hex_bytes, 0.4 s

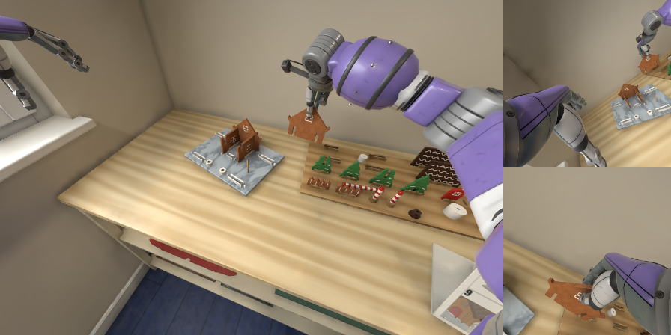R 195 306 556, 0 100 0, 50 0 87, 3, tips 15 37 124, 23 55 125, 7 55 125, -10 42 56. L -376 138 364, 11 97 24, -40 26 -88, 96, tips 15 12 123, 21 -106 124, 4 -106 125, -13 -107 122. Base. Camera 512, 0 71 70, 100 0 0

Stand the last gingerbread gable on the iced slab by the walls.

C065C975B7FE8058B2FFF800800800800800800800800800800800800800800800800800800000800800800800800800800800800800800800800800800
